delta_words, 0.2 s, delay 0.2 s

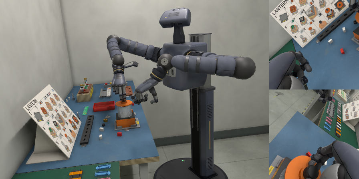R -98 388 1286, 0 100 0, 1 0 -100, 22, tips 16 29 124, 23 66 125, 6 66 125, -10 43 56, -22 42 51. L 19 363 1053, 0 100 0, 100 0 0, 30, tips 16 -16 107, 16 -78 107, 6 -44 74, -10 -41 66, -21 -39 60. Base. Camera 555, -2 26 97, 100 9 0

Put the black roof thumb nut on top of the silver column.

R down 2 cw 34 close 15t502516495i499492498m500493498r500500500l501500501 L right 0 close 1t500501500i500500500m500500499r500500499l500500500
